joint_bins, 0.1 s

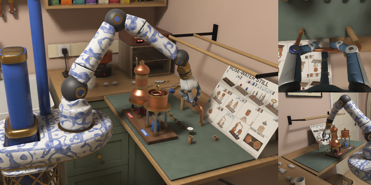R joints -19 31 -34 99 42 37 -99, 627 -33 106, 40 7 -91, 43 86 26, 26, tips 0 -27 146, 23 13 146, -8 4 143. Torso joints 540. Base. Camera -116 -1215 708, 33 86 -38, 94 -35 3

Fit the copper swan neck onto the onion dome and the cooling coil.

128 128 128 128 128 128 128 20 128 128 128 128 128 128 128 128 128 128 128 128 128
